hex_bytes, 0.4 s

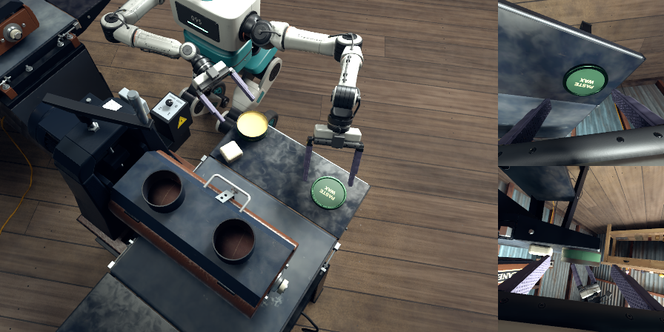R -40 1044 744, 64 31 -70, 74 0 67, 128. L 246 1018 462, -8 79 -60, 99 0 -12, 128. Camera 1914, 0 90 45, 100 0 0

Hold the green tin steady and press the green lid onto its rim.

8008008008008008000007A08948457C87F77B7000
